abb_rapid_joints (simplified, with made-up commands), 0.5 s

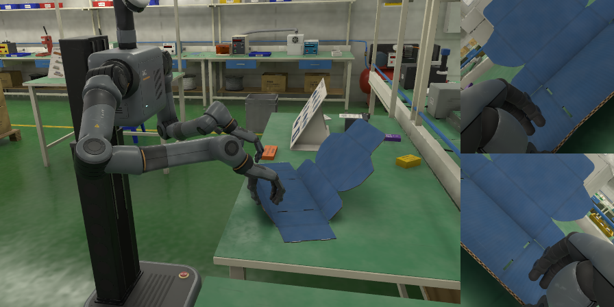R joints 11 61 -31 116 40 -47 23, 558 -242 858, 10 2 -99, 90 42 10, 31, tips 17 23 124, 26 70 125, 6 70 125, -15 71 121. L joints -3 13 -43 121 -27 -83 50, 466 83 858, 11 3 -99, -98 -15 -11, 31, tips 17 -23 124, 26 -71 124, 6 -70 125, -15 -71 121. Torso joints 661. Base. Camera 666 -1320 1413, -18 92 -35, 98 19 -2
T_ROB_R: MoveAbsJ [10.8,61.1,-31.4,116.4,39.8,-46.7,23.2], v10, fine, tool0;
T_ROB_R: g_MoveTo 30.9;
T_ROB_R: Set_thumb [17.1,23.0,124.0];
T_ROB_R: Set_index [25.6,70.2,125.2];
T_ROB_R: Set_middle [5.6,70.4,124.7];
T_ROB_R: Set_ring [-14.7,70.7,121.2];
T_ROB_L: MoveAbsJ [-2.7,12.5,-42.6,120.8,-26.7,-83.4,49.8], v10, fine, tool0;
T_ROB_L: g_MoveTo 30.8;
T_ROB_L: Set_thumb [16.8,-23.2,123.7];
T_ROB_L: Set_index [25.7,-70.7,124.4];
T_ROB_L: Set_middle [5.6,-70.2,124.7];
T_ROB_L: Set_ring [-14.8,-71.3,121.1];
Set_torso [661.4];
Set_base [0.0,0.0,0.0];

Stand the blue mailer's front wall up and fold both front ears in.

T_ROB_R: MoveAbsJ [11.1,57.8,-33.8,111.6,37.5,-43.6,21.6], v80, fine, tool0;
T_ROB_R: g_MoveTo 30.7;
T_ROB_R: Set_thumb [17.0,23.1,124.0];
T_ROB_R: Set_index [25.8,70.1,125.2];
T_ROB_R: Set_middle [5.6,70.3,124.7];
T_ROB_R: Set_ring [-14.9,70.6,121.2];
T_ROB_L: MoveAbsJ [-3.9,13.3,-42.7,116.5,-27.3,-78.4,52.4], v80, fine, tool0;
T_ROB_L: g_MoveTo 30.5;
T_ROB_L: Set_thumb [16.8,-23.5,123.6];
T_ROB_L: Set_index [25.8,-70.7,124.5];
T_ROB_L: Set_middle [5.6,-70.2,124.8];
T_ROB_L: Set_ring [-15.2,-71.5,121.2];
